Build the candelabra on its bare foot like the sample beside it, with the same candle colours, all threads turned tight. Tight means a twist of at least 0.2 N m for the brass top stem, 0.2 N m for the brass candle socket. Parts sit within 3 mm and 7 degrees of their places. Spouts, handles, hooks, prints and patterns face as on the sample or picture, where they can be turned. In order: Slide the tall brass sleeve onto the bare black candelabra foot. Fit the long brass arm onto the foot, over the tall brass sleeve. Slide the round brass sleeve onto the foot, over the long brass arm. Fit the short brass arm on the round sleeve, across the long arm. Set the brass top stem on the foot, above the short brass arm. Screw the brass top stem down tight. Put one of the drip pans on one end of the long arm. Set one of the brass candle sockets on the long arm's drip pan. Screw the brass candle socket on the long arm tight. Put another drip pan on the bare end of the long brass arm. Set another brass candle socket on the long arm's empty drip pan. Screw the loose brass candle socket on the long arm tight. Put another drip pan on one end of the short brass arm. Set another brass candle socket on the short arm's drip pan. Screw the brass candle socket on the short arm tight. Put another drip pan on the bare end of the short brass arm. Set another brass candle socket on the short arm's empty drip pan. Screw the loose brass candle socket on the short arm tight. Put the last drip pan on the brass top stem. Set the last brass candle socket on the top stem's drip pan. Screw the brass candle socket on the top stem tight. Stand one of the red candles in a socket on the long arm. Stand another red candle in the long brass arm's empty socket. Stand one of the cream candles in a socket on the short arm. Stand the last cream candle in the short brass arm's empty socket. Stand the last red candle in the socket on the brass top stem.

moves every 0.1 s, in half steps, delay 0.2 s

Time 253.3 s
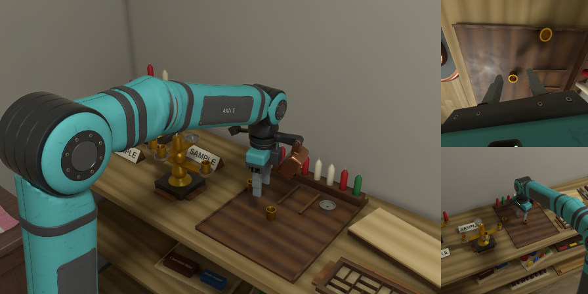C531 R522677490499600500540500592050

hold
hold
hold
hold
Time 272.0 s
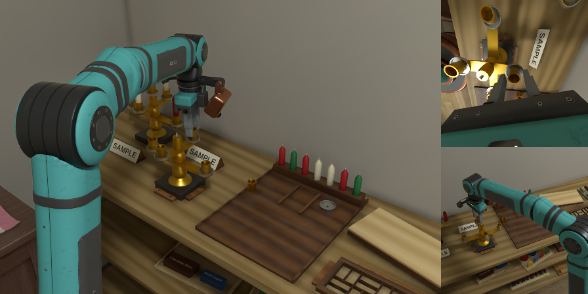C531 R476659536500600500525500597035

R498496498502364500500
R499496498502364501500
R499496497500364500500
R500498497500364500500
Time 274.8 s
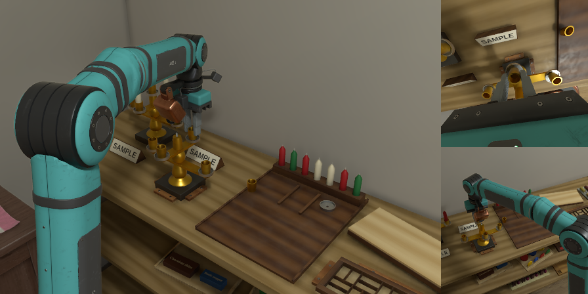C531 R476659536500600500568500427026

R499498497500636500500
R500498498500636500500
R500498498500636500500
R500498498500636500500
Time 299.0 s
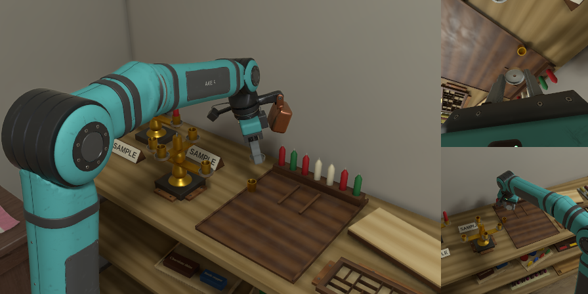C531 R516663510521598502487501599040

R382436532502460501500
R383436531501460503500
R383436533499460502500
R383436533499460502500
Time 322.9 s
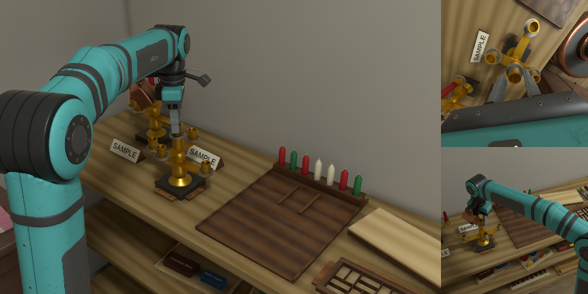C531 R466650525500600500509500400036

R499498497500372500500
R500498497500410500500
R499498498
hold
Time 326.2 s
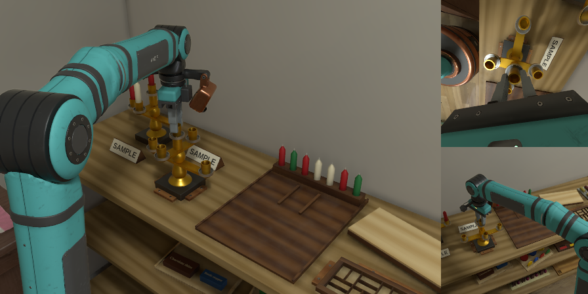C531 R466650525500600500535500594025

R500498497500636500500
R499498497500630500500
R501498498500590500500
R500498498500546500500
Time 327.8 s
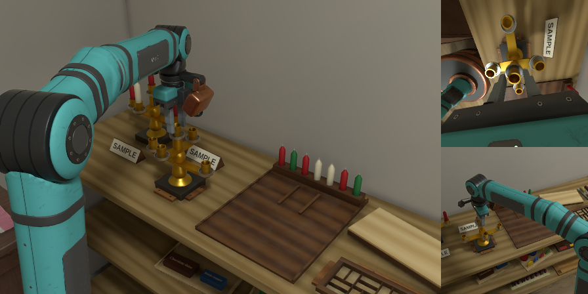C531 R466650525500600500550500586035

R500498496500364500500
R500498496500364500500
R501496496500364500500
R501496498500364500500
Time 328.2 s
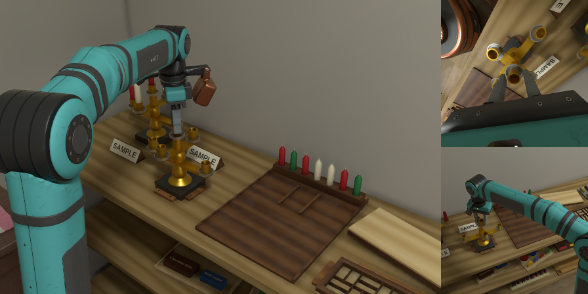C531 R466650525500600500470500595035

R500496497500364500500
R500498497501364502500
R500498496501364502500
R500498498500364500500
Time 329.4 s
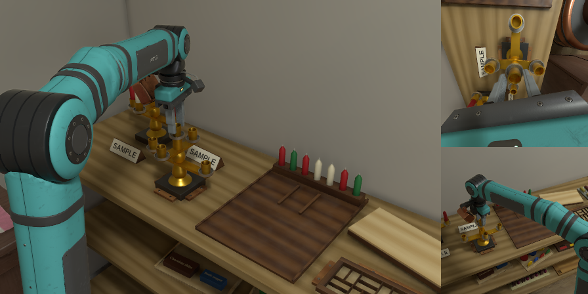C531 R466650525501600500468500405035

R500496498500364500500
R499498497500364500500
R499498497500372500500
R500498497500410500500
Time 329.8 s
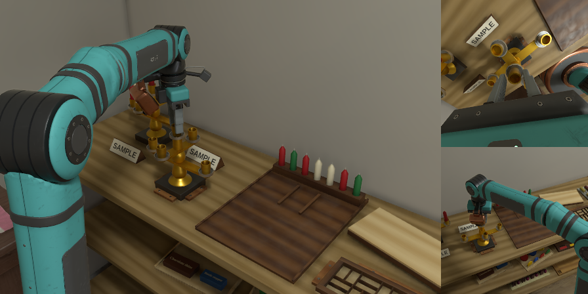C531 R466650525500600500558500418035

hold
hold
hold
hold
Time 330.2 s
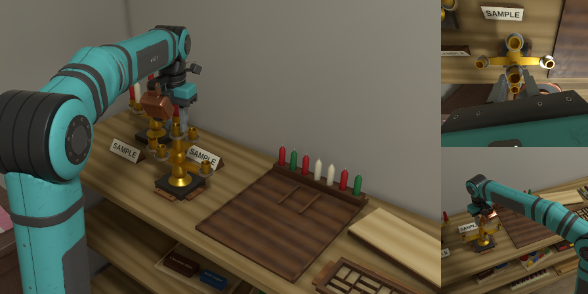C531 R466650525500600501590500456035

R500496496500546500465
R500498496500592500500
R501498497500628500500
R500498497500636500500
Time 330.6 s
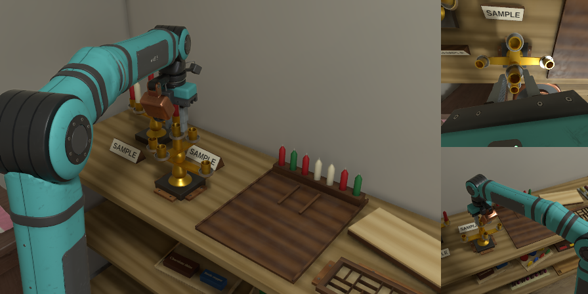C531 R466650525500600500587500451030

R500498497500636500500
R499498497500636500500
R499498498500636500500
R500498498500636500500
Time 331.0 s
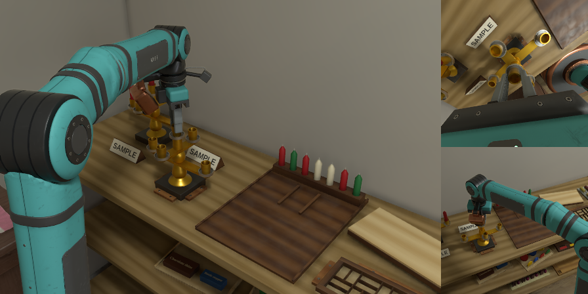C531 R466650525500600500516500401026

R500498498500636500500
R499498498500636500500
R499498498501636502500
R500498497501636501500
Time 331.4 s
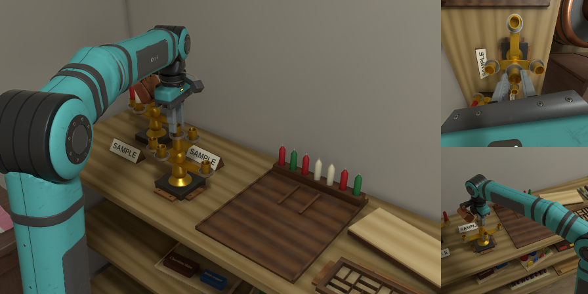C531 R466650525500600500437500422026

R499498497502636501500
R501498498500636500500
R500498498500636500500
R500498498500636500500
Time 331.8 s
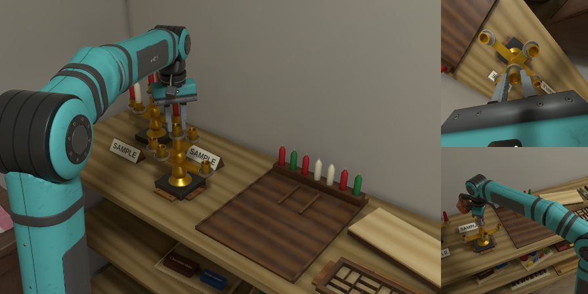C531 R466650525500600500401500484026

R499498498500636500500
R499498498500636500500
R500498497500636500500
R500498497500636500500
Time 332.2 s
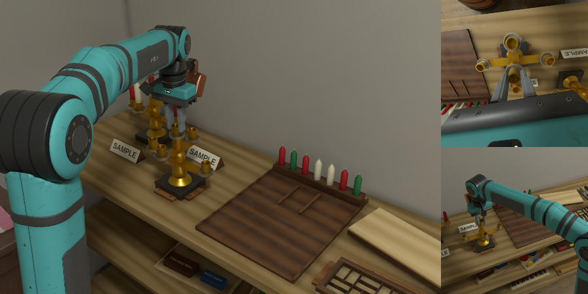C531 R466650525500600500422500562026

R501498498500636500500
R501498498500636500500
R500498498500638500500
R500498498500638500500
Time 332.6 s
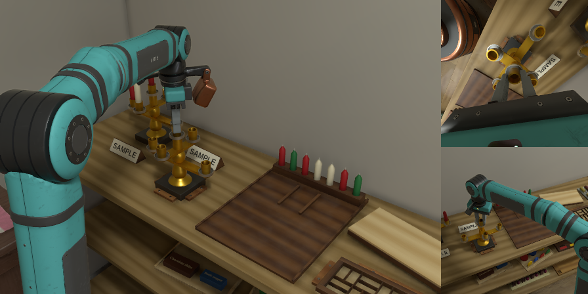C531 R466650525500600500493500600026

R501498497500636500500
R501498497500636500500
R500498497500636500500
R499498497500628500500
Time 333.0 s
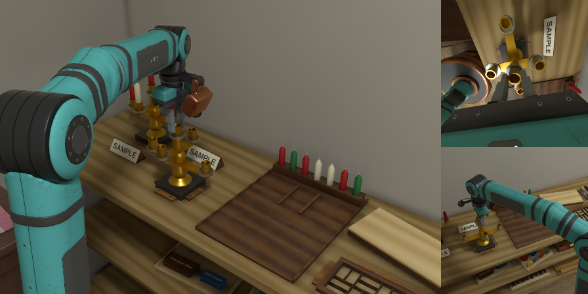C531 R466650525500600500570500571026

R501498498500590500500
hold
hold
R500498498500502500500
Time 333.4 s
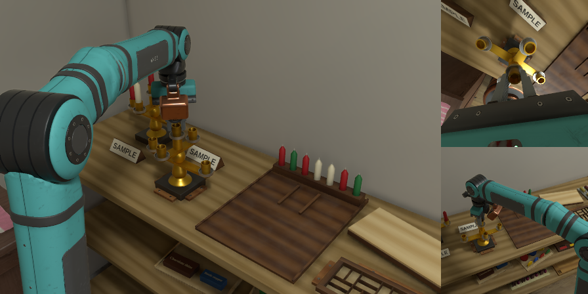C531 R466650525500600500600500504026

hold
hold
R500498498500454500510
R500498498500408500500
R500496496500372500500
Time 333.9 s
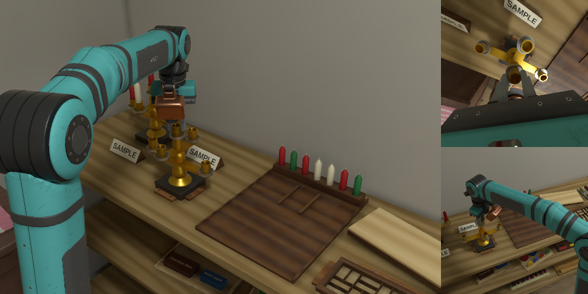C531 R466650525500600500600500498026

R499496496500364500500
R500496496500364500500
R500498497500364500500
R500498497501364499500
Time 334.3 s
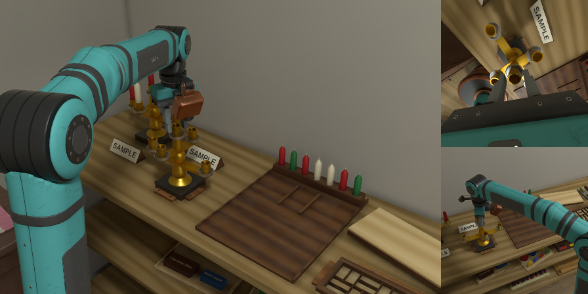C531 R466650525500600500574500567036

R501496497502364499500
R499496498502364499500
R500496498500364500500
R500498498500364500500
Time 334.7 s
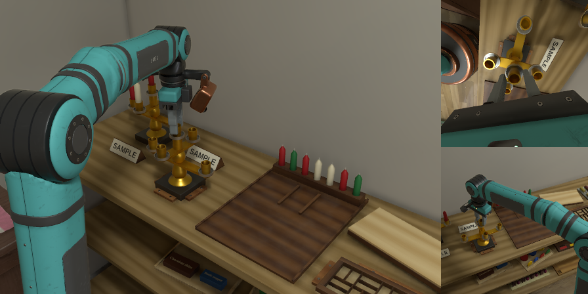C531 R466650525500600500511500599036

R501498496500364500500
R500498496500364500500
R500496497500364500500
R499496498500364500500
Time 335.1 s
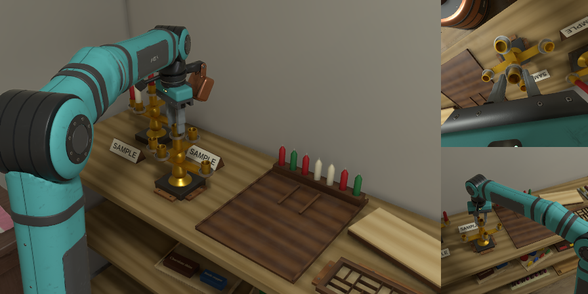C531 R466650525500600500434500575036

R499496498500364500500
R499498496500364500500
R500498496500364502500
R501498496500364502500
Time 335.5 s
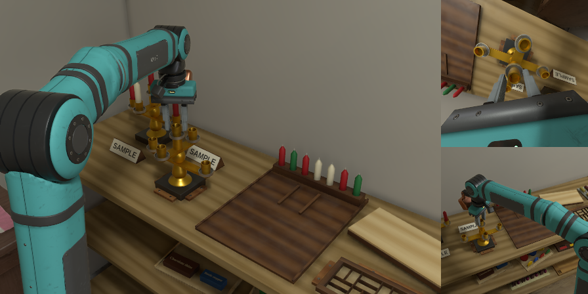C531 R466650525500600500400500501036

R501498498500364500500
R501496498500364500500
R500496497500364500500
R501496497500364500500
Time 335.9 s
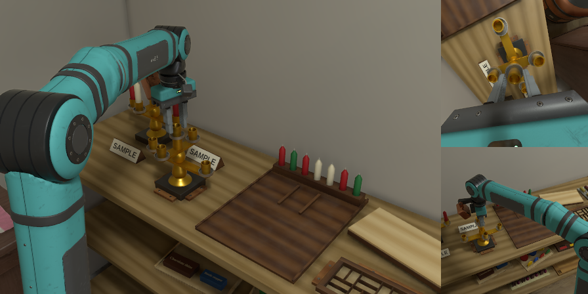C531 R466651525500600500432500426036

R499498498500364500500
R500498498500364500500
R500498498500364500500
R501498498500364500500
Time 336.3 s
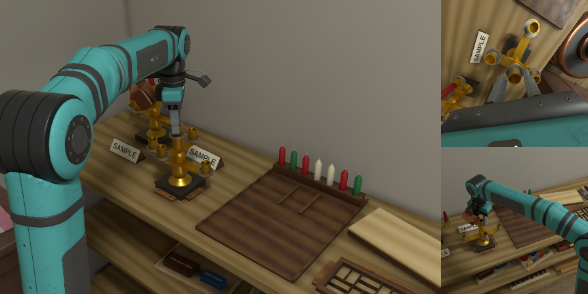C531 R466650525501600500509500400036

R499496497500372500500
R500496497500412500500
R500496497500456500500
hold
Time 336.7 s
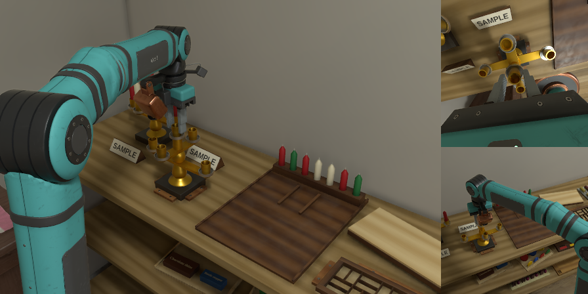C531 R466650525500600500579500439036

hold
hold
R498498496500544500465
R498498496500590500500
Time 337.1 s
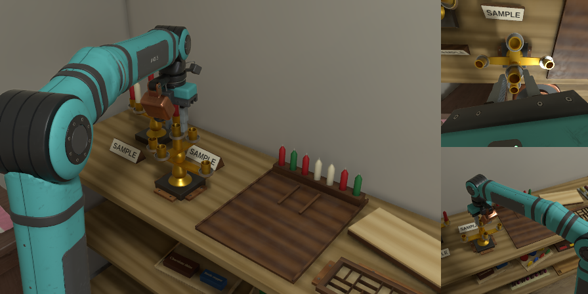C531 R467650525500600500590500456036

R500498496500624500500
R500498497500632500500
R500498497500632500500
R499498497500632500500
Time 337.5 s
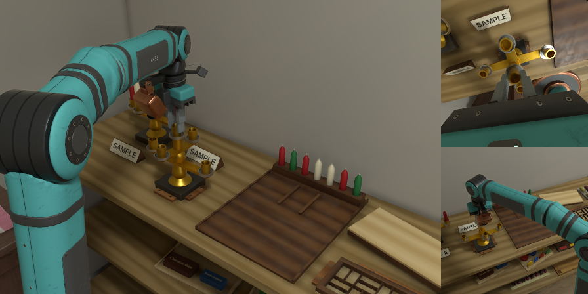C531 R466650525500600500556500417025

R499498498500630500500
R498498498500630500500
R500498498500632500500
R499498498501632502500
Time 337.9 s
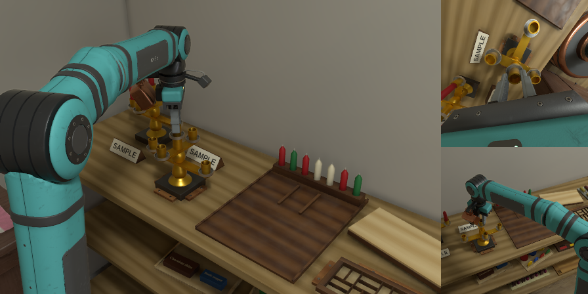C531 R466650525500600500479500402025

R499498498501632502500
R499498498501630502500
R500498497500630500500
R499498497500632500500
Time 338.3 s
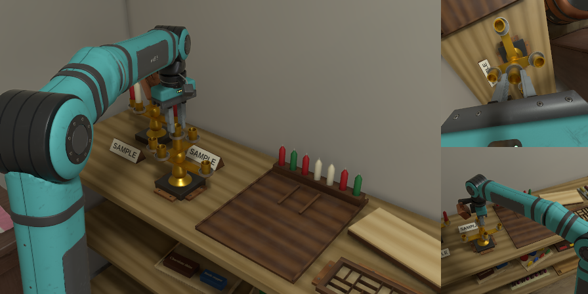C531 R466650525500600500420500440025

R500498498500632500500
R500498498502632500500
R500498498502630500500
R499498498500630500500
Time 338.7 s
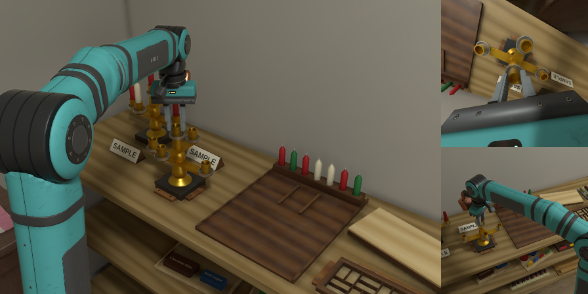C531 R466650525500600500401500516025

R499498498500632500500
R500498497500632500500
R501498498500632500500
R501498498500630500500
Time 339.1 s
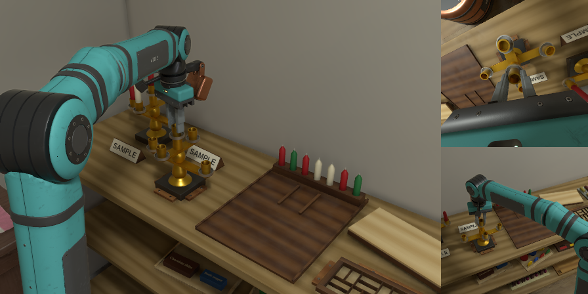C531 R466650525500600500443500582025

R500498498500632500500
R500498498500624500500
R502498498500588500500
hold
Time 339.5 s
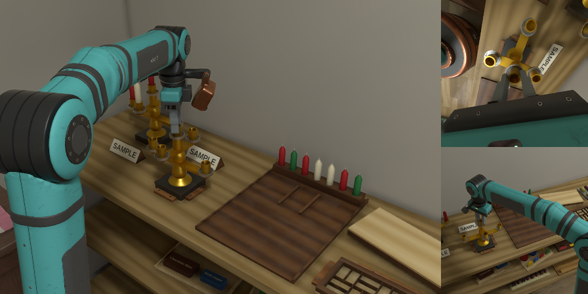C531 R466651525500600500519500598025

hold
hold
hold
R499498498500538500500
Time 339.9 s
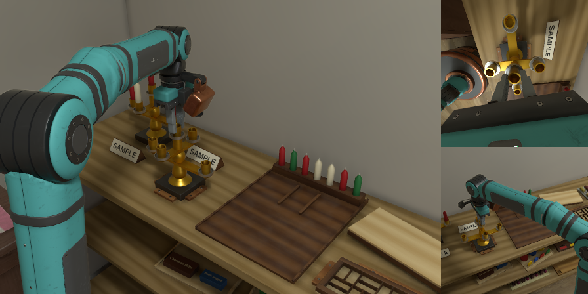C531 R466651525500600500555500584025

R499498498500576500500
R499498498500604500500
R500498497500606500500
R500498497500576500500
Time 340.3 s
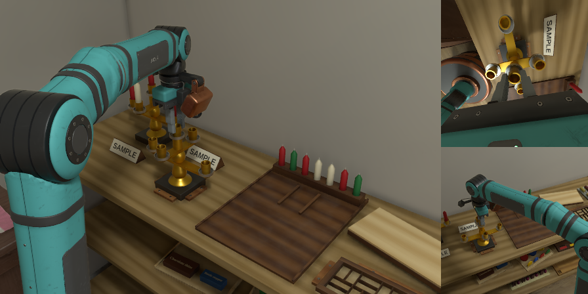C531 R466651525500600500569500572025

hold
hold
hold
hold
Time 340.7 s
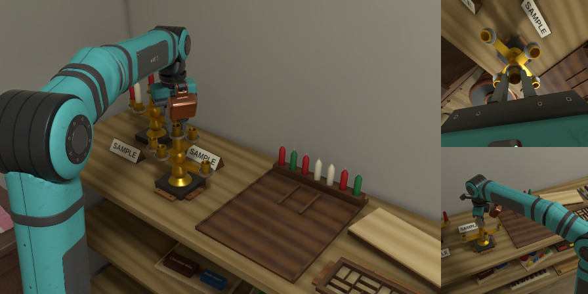C531 R466651525500600500595500531026

hold
hold
R499498496
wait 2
R499498496500526500500
R499498496500546500500
R499498496500544500500
hold
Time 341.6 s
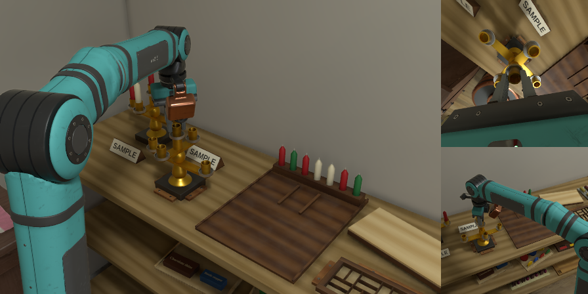C531 R466651525500600500598500519025

hold
hold
R500498498500502500510
hold
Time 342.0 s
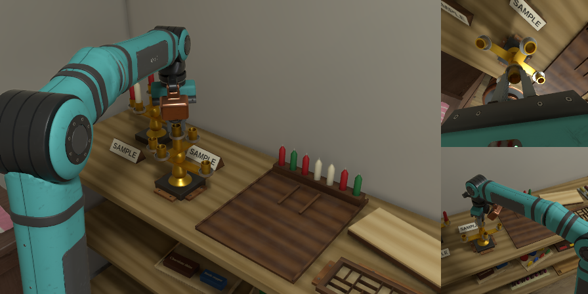C531 R466651525500600500599500510025

hold
hold
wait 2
R500492496
R502472496
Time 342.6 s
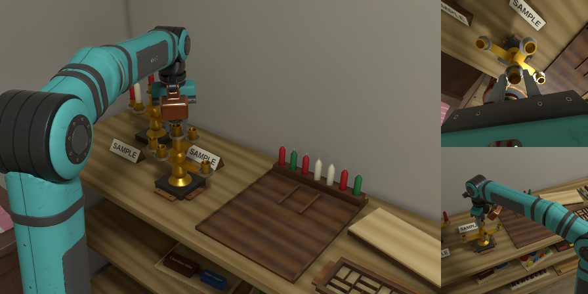C531 R466651525500600500600500510035

R513452495500496500500
R547450488494486499500
R588466483488472499500
R620492477484462496500
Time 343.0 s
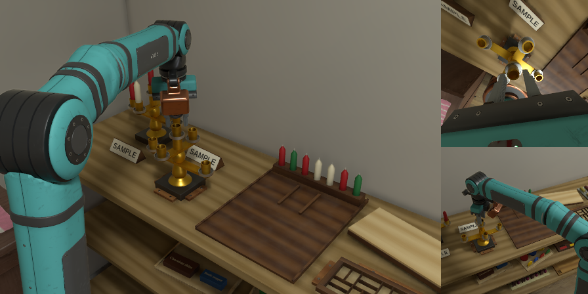C531 R468646524500600500599500511035

R630514475483458495500
R632524474483458494500
R634532474483458493500
R634532474484458492500
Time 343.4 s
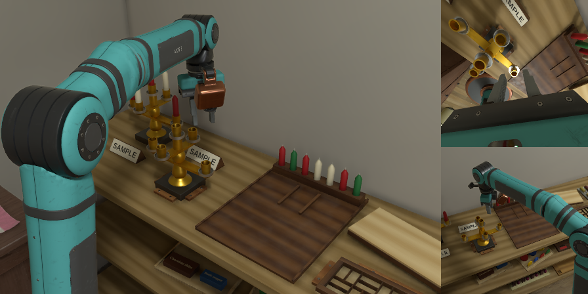C531 R490646520504599489593500535035

R635534473485458489500
R634532474484458487500
R635534476485458486500
R634534477486458485500
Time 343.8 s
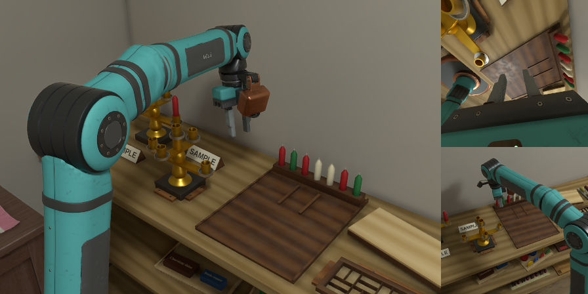C531 R511651517511598483583501555035

R635534476489458486500
R635532478490456485500
R636532478489456486500
R637532480489456483500
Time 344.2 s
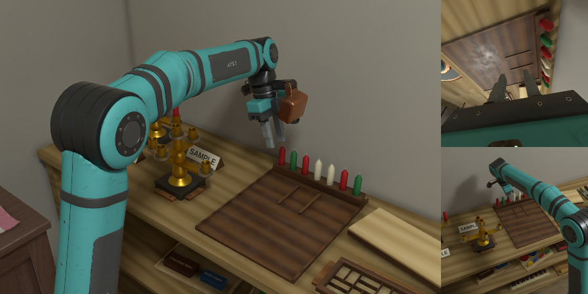C531 R535657513523595479566500575035

R636534481492458481500
R635532482493458481500
R628530481495460482500
R608526485495466485500
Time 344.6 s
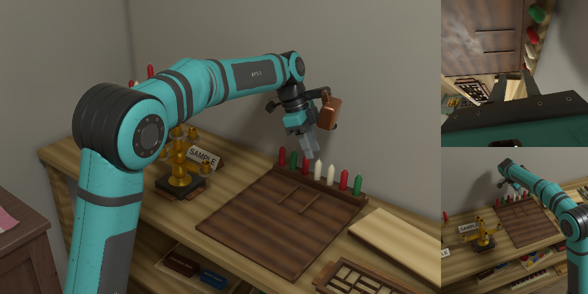C531 R562664510538591482542500591035

R582518490497474488500
R546508493499484492500
hold
hold
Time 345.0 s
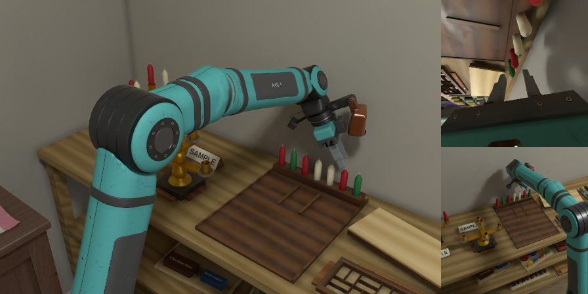C531 R577668508546588487527500596035

R500496500
hold
R500500500500500498496
R500514498
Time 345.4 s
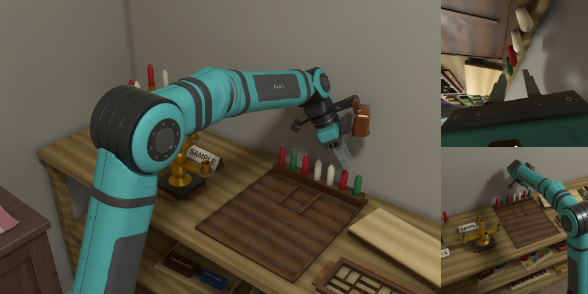C531 R578668508548587488525500597035

R500530500
R500546500
R500552500
R500544498
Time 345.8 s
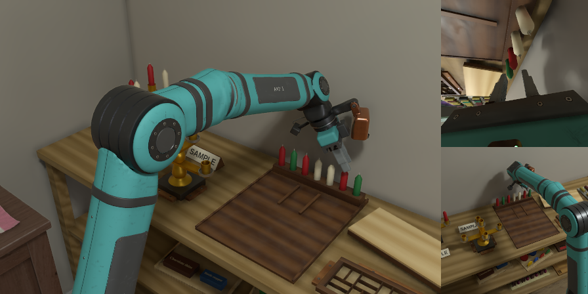C531 R579672508548587487525500597031

R499532496
R499518496
R500506498
hold
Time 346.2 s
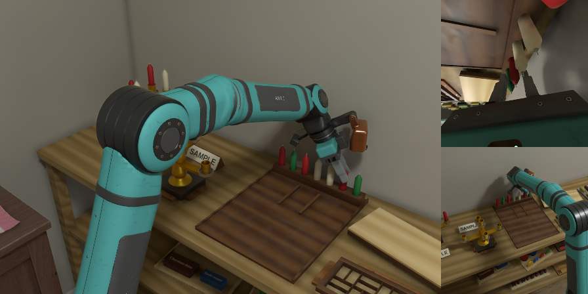C531 R579680508548587487525500597031

hold
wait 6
R498496500500500500469
hold
hold
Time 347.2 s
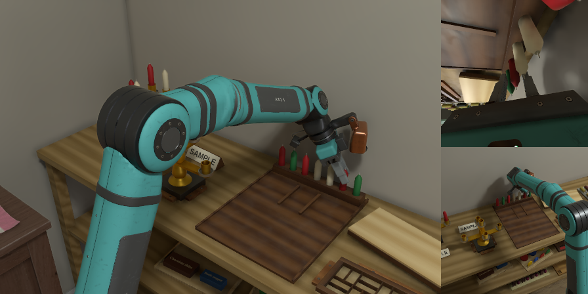C531 R579680508548587488525500597031

R500498498
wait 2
R500472498
R498444499
R490406501
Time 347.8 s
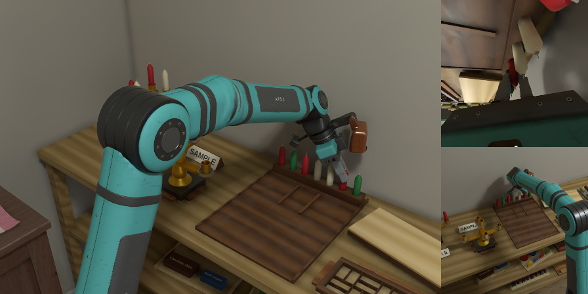C531 R579680508548587487525500597018

R476386504
R453382510
R430396516
R403426523
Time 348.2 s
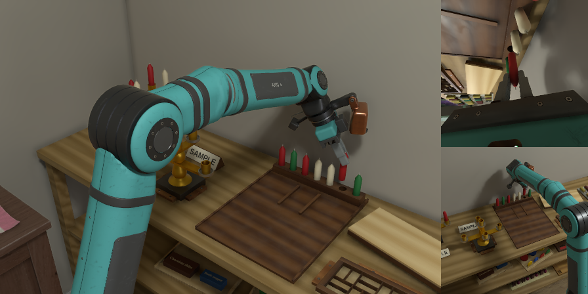C531 R576664509548587488525500597018

R383452528
R372470531
R368474532
R368476532
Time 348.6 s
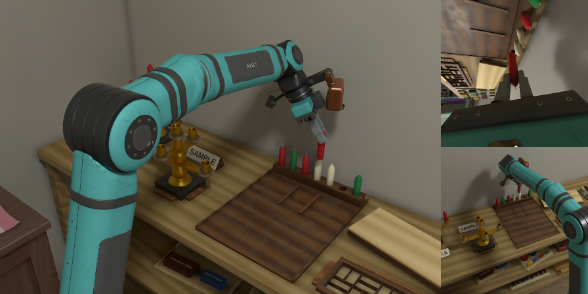C531 R559652513549586488525500597018

R368476532500498502500
R370478531
R370478531
R368478531500500500500
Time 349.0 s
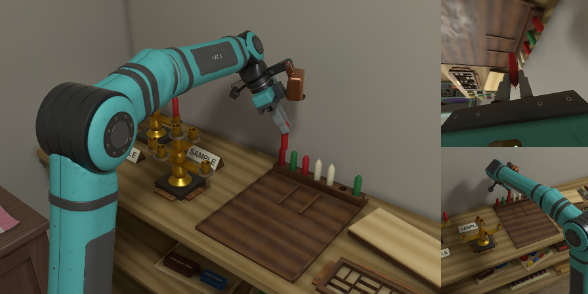C531 R533647520549586488524500597018

R368478533
R367476531
R369476530
R369476530
